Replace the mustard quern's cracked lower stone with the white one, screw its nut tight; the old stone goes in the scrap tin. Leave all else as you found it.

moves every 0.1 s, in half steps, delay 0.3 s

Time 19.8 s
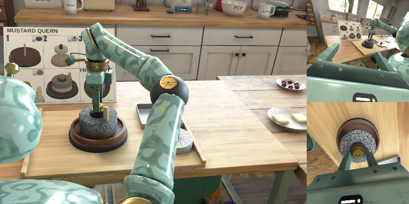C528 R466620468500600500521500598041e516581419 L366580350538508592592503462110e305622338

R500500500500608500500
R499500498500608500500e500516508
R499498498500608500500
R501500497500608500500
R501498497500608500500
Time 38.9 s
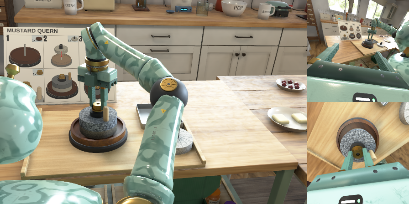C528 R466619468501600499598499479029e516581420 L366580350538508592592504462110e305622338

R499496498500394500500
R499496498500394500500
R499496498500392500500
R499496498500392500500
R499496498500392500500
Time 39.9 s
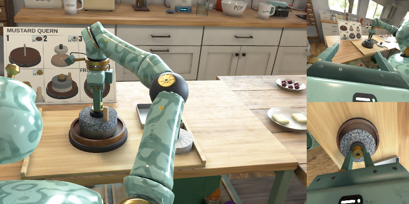C528 R466619468500600499477501597029e516578418 L366580350538508592592504462110e305622338

R500496500500392500500
R498496501500400500500
R498496501500438500500
R498496501502476499500
hold
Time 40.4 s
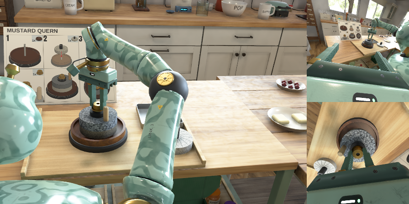C528 R466619468500600499407501536029e515576417 L366580350538508592592504462110e305622338

hold
R500496500500502500513
hold
R499498498
hold
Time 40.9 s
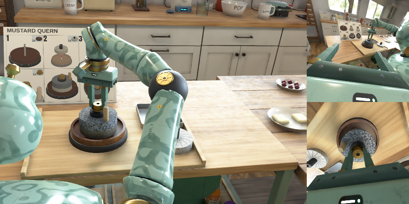C528 R466619468500600499403501525042e515576417 L366580350538508592592504462110e305622338

R500500500501522502500
R500500500501564502500
R502500499500594500500
R501498497500604500500
R499498498500606500500
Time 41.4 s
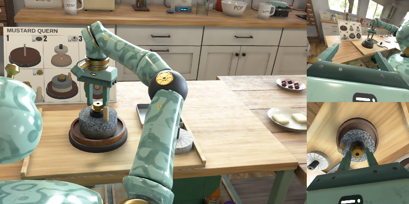C528 R466619468500600499411500546042e515577417 L366580350538508592592503462110e305622338

R499500498500604500500
R500500500500604500500
R502498499500604500500
R502498499501604502500e504510507
R501498497501604502500
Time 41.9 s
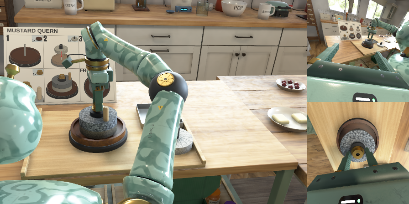C528 R466619468500600499488501599042e516577418 L366580350538508592592503462110e305622338

R501500497500606500500
R500500500500606500500
R500498500500604500500
R501498497500604500500
R499498498500604500500
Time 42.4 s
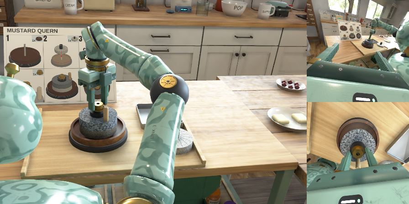C528 R466619468500600500576500565042e516580419 L366581350538508592592503462110e305622338

R499500498500604500500
R500500500500604500500
R501500497500604500500
R501498497500606500500
R499498498500604500500e499516509
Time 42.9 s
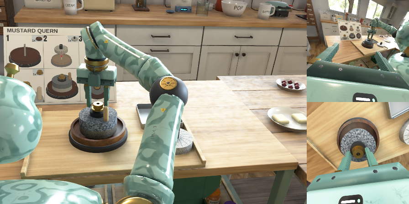C528 R466619468501600500596499473042e516581420 L366580350538508592592503462110e305622338

R500500500500604500500
R502500499500604500500
R501498497500606500500
R499498496500604500500
R499500498498604501500
